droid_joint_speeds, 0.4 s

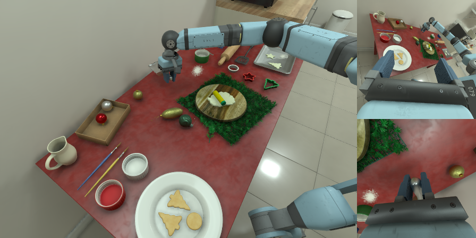R joints 41 77 -44 69 -92 80 -120, 535 -769 110, 9 10 -99, 95 30 12, 22. L joints 62 33 -43 111 -85 54 7, 564 47 423, 16 -95 -27, -89 -26 38, 94. Torso joints 243. Camera 629 -70 657, -12 -63 -77, -98 19 0

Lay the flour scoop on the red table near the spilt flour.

[-0.34, 0.12, -0.11, -0.05, 0.01, -0.50, -0.16, 1.00, 0.00, 0.00, 0.00, 0.00, 0.00, 0.00, 0.00, 0.00, 0.000]
